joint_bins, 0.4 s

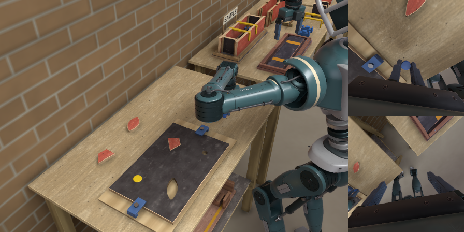R joints 118 29 -92 99 -64 97 -108, 408 -83 1143, 0 0 -100, 0 -100 0, 110. L joints 113 86 -122 137 84 -82 31, 294 318 931, 1 0 -100, -35 -94 0, 24. Torso joints 397. Base. Camera -597 1002 1790, 70 -35 -62, -47 -88 -3

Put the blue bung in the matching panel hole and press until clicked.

128 128 128 128 128 128 128 255 121 212 149 131 116 101 52 0 128 128 128 128
